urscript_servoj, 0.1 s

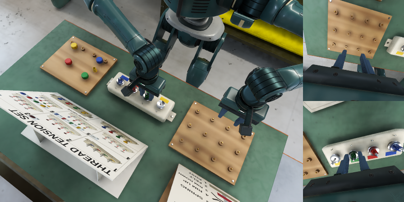R joints 105 3 -109 82 -72 75 -106, 451 49 70, 0 0 -100, 1 -100 0, 28. L joints 115 69 -108 111 -79 92 -138, 406 329 129, -1 0 -100, 1 -100 0, 42. Torso joints 359. Base. Camera 734 225 706, -38 -21 -90, -53 85 3
servoj([1.8400, 0.0475, -1.9039, 1.4268, -1.2515, 1.3061, -1.8566]) # right
rq_move(191) # right
servoj([2.0100, 1.2057, -1.8853, 1.9440, -1.3850, 1.6084, -2.4160]) # left
rq_move(157) # left
set_torso([0.359])
set_base([0.000, 0.000, 0.0000])

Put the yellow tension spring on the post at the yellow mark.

servoj([1.8413, 0.0481, -1.9024, 1.4267, -1.2503, 1.3076, -1.8570]) # right
rq_move(187) # right
set_base([0.000, 0.000, 0.0001])
